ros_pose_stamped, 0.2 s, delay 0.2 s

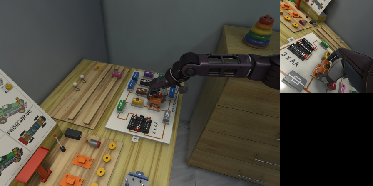R 548 -413 68, -1 2 -100, 100 3 -1, 27, tips 12 12 104, 12 66 105, 5 38 52, -9 35 47, -18 35 43. Base. Camera 482 63 568, 19 -69 -70, -96 -28 2
pose: {position: {x: 0.5478, y: -0.4132, z: 0.0682}, orientation: {x: -0.696, y: -0.718, z: -0.003, w: 0.010}}
gripper: {position: 0.0272}
thumb: {thumb_x: 0.0124, thumb_y: 0.0122, thumb_z: 0.1043}
index: {index_x: 0.0124, index_y: 0.0657, index_z: 0.1052}
middle: {middle_x: 0.0052, middle_y: 0.0383, middle_z: 0.0524}
ring: {ring_x: -0.0088, ring_y: 0.0354, ring_z: 0.0473}
little: {little_x: -0.0182, little_y: 0.0346, little_z: 0.0426}
base: {forward: 0.0000, left: 0.0000, turn_left: 0.000}

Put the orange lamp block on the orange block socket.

pose: {position: {x: 0.5485, y: -0.4125, z: 0.0552}, orientation: {x: -0.703, y: -0.711, z: -0.002, w: 0.008}}
gripper: {position: 0.0119}
thumb: {thumb_x: 0.0127, thumb_y: 0.0249, thumb_z: 0.1023}
index: {index_x: 0.0136, index_y: 0.0534, index_z: 0.1033}
middle: {middle_x: 0.0052, middle_y: 0.0383, middle_z: 0.0523}
ring: {ring_x: -0.0090, ring_y: 0.0355, ring_z: 0.0471}
little: {little_x: -0.0178, little_y: 0.0346, little_z: 0.0425}
base: {forward: 0.0001, left: 0.0000, turn_left: 0.000}
